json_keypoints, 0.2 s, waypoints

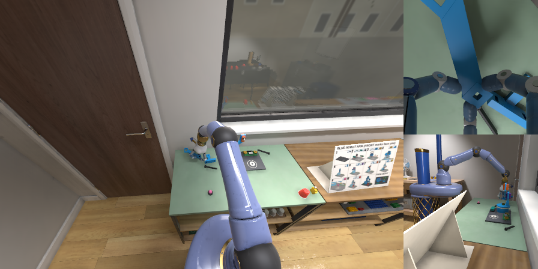R 635 122 855, 0 16 -99, 19 -97 -16, 27, tips 0 -21 131, 22 11 132, -17 9 130. Base. Camera 24 145 1623, 74 -6 -66, -8 -100 0
{"arm": {"points": [635.2, 103.2, 973.1, 631.1, 145.2, 858.4, 639.8, 99.6, 851.0], "thumb": [0.0, -20.7, 130.8], "index": [21.6, 10.8, 132.1], "middle": [-17.4, 9.0, 130.1]}, "base": [0.0, 0.0, 0.000]}

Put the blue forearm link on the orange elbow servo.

{"arm": {"points": [611.1, 51.1, 1000.1, 615.1, 111.6, 895.3, 611.9, 82.1, 883.1], "thumb": [0.0, -16.4, 129.0], "index": [6.8, 3.4, 122.8], "middle": [-6.6, 8.8, 125.2]}, "base": [-0.1, 0.1, 0.000]}
